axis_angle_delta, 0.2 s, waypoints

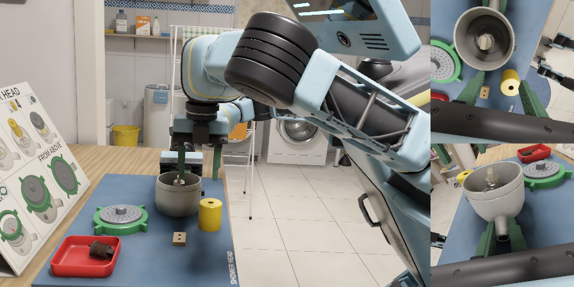R 533 -79 878, -10 90 -42, 99 11 -1, 21. L 478 36 966, 1 0 -100, -99 -10 -1, 60. Base. Camera 403 846 1254, 5 -96 -26, -100 -7 6

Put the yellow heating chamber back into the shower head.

right position: 0.0 0.0 0.0; rotation: 0.45 -0.60 -0.66 0.2; gripper: 0.0
left position: -2.6 2.6 -0.8; rotation: 0.26 0.96 -0.03 0.3
base: 0.0 0.0 0.0
